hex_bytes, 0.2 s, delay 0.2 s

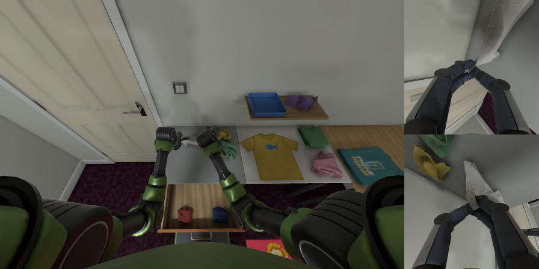R 41 731 494, -14 90 42, -73 19 -65, 0, tips 0 3 142, 12 1 146, -12 -3 144. L -147 731 491, 5 66 75, 21 72 -66, 0, tips 0 2 145, 12 -4 148, -12 -1 146. Base. Head 0 55. Camera 1738, 0 82 57, 100 0 0

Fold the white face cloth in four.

8DC8B182D7F680681BFFF8008008008008008008008008007CA90C7C77CE7F27FEFFF800800800800800800800800800800800800800800
